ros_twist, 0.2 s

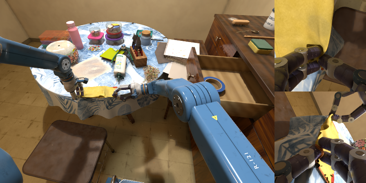R 594 197 779, -14 95 -26, 38 30 88, 0, tips 0 -6 147, 12 5 148, -12 5 148. L 558 390 783, 12 2 -99, -98 -18 -12, 0, tips 0 6 143, 12 -7 146, -12 -7 145. Head 9 47. Camera 154 12 1320, 66 10 -74, 15 -99 0

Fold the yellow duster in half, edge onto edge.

right_twist: {linear: {x: -0.016, y: -0.002, z: -0.020}, angular: {x: -0.02, y: -0.13, z: 0.09}}
right_gripper: {position: 0.000}
right_thumb: {thumb_x: 0.000, thumb_y: 0.000, thumb_z: 0.000}
right_index: {index_x: 0.000, index_y: 0.000, index_z: 0.000}
right_middle: {middle_x: 0.000, middle_y: 0.000, middle_z: 0.000}
left_twist: {linear: {x: -0.019, y: -0.003, z: -0.018}, angular: {x: 0.00, y: -0.01, z: 0.02}}
left_gripper: {position: 0.000}
left_thumb: {thumb_x: 0.000, thumb_y: 0.000, thumb_z: 0.000}
left_index: {index_x: 0.000, index_y: 0.000, index_z: 0.000}
left_middle: {middle_x: 0.000, middle_y: 0.000, middle_z: 0.000}
head: {pan: 0.00, tilt: 0.00}
